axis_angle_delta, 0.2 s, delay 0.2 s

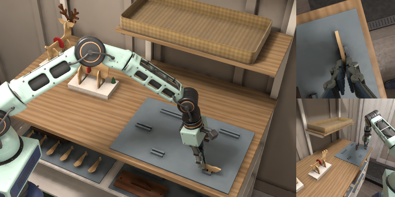R 270 -633 871, -5 -25 -97, -98 21 0, 5. Base. Camera -764 -701 2085, 72 19 -67, 25 -97 0

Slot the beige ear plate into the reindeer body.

position: 0.0 0.0 1.4; rotation: 0.68 0.73 -0.06 0.1; gripper: 0.0
base: 0.0 0.0 0.0
